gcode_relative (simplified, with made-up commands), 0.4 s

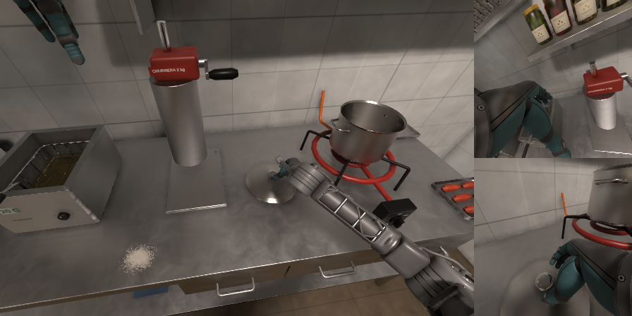R 637 -385 78, 51 26 -82, 43 -90 -1, 55, tips 15 12 125, 24 82 126, 7 82 125, -10 40 66. L 646 56 568, 6 -9 -99, -98 -17 -5, 96, tips 15 12 123, 21 -106 124, 4 -106 125, -13 -107 122. Base. Camera 235 -33 657, 65 -29 -70, -41 -91 0

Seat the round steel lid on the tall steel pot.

T1 G91 G1 X11.7 Y6.3 Z-18.1 A0.0 B0.0 C0.0 S53.0
T1 M100 (thumb) -0.1 -1.5 0.0
T1 M100 (index) 0.0 -0.8 0.0
T1 M100 (middle) -1.0 0.0 -0.1
